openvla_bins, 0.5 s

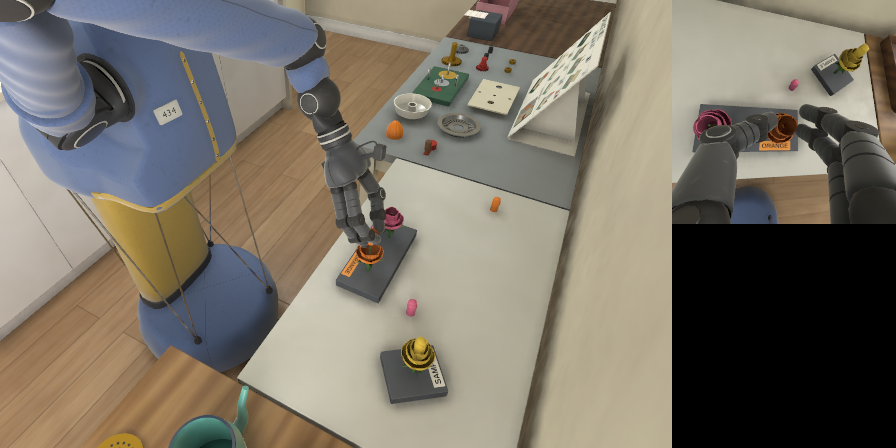R 73 8 850, 39 87 31, -49 48 -72, 25, tips 0 -20 178, 15 29 178, -15 27 181. Base. Camera 749, 0 -71 -70

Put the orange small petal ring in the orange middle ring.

128 138 138 128 128 128 17 128 128 128 128 128 128 128 128 128 128 128 128
